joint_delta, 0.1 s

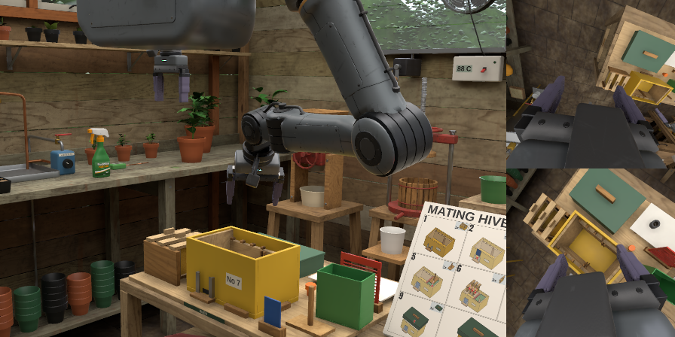R joints 2 35 -66 125 -5 -64 36, 262 7 1057, 36 39 -85, 69 -72 -4, 94. L joints -38 122 19 107 -61 17 127, 432 456 1264, 0 0 -100, 0 -100 0, 94. Torso joints 777. Base. Camera -721 -776 1338, 77 61 -17, 62 -78 1

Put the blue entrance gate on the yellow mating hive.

R443523521505524454597500 L500500500501499500500500 B500500500
